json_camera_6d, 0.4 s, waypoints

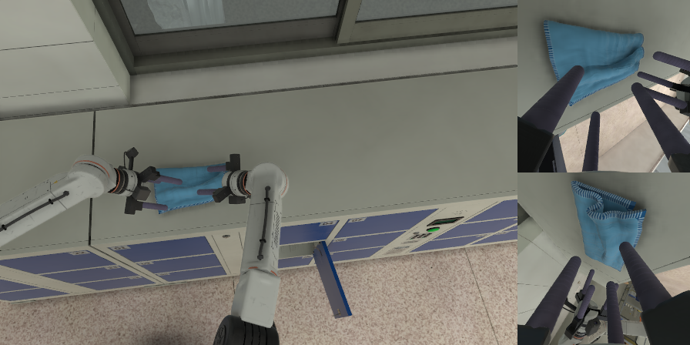R -138 34 1150, -67 4 74, 66 49 57, 69. L -264 50 1136, 56 17 81, 77 -48 -43, 84. Camera 2153, 0 -37 -93
{"right": {"position": [-0.138, 0.034, 1.150], "rotation": [0.340, -0.870, 0.357, 0.659, 0.491, 0.569], "gripper": 0.069}, "left": {"position": [-0.264, 0.050, 1.136], "rotation": [-0.315, -0.863, 0.396, 0.767, -0.477, -0.430], "gripper": 0.084}}

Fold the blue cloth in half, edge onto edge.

{"right": {"position": [-0.136, 0.039, 1.152], "rotation": [0.607, -0.736, 0.301, 0.560, 0.664, 0.495], "gripper": 0.060}, "left": {"position": [-0.267, 0.061, 1.131], "rotation": [-0.456, -0.805, 0.378, 0.772, -0.570, -0.282], "gripper": 0.078}}
